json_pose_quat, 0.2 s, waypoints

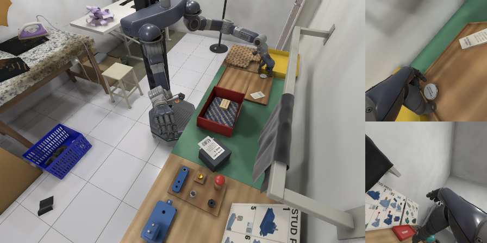R 519 -617 288, 66 -56 -50, 39 -32 87, 96, tips 15 -12 123, 21 106 124, 4 106 125, -13 107 122, -28 104 102. L 646 330 37, 0 0 -100, -99 15 0, 40, tips 15 -9 125, 15 -85 125, 6 -43 74, -10 -40 66, -21 -39 60. Base. Camera 756 -882 817, -36 51 -78, 83 56 -2
{"right": {"position": [0.519, -0.617, 0.288], "rotation": [0.454, 0.785, 0.367, 0.208], "gripper": 0.096, "thumb": [0.015, -0.012, 0.123], "index": [0.021, 0.106, 0.124], "middle": [0.004, 0.106, 0.125], "ring": [-0.013, 0.107, 0.122], "little": [-0.028, 0.104, 0.102]}, "left": {"position": [0.646, 0.330, 0.037], "rotation": [0.002, 0.650, -0.760, 0.000], "gripper": 0.040, "thumb": [0.015, -0.009, 0.125], "index": [0.015, -0.085, 0.125], "middle": [0.006, -0.043, 0.074], "ring": [-0.010, -0.040, 0.066], "little": [-0.021, -0.039, 0.060]}, "base": [0.000, 0.000, 0.000]}

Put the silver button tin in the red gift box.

{"left": {"position": [0.646, 0.330, 0.022], "rotation": [0.001, 0.650, -0.760, 0.000], "ring": [-0.010, -0.040, 0.065], "little": [-0.021, -0.040, 0.060]}}
